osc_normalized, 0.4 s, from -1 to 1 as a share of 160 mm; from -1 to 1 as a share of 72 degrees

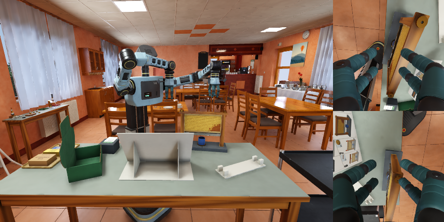R 317 9 406, 0 -1 -100, -66 75 0, 38, tips 18 -27 131, 19 27 131, -19 27 131, -19 -27 131. L 518 285 405, -1 0 -100, 74 -67 -1, 38, tips 19 27 131, 19 -27 131, -19 -27 131, -19 27 131. Base. Camera 1137 -830 590, -69 68 -24, 70 71 -2

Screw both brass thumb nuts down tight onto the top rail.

done
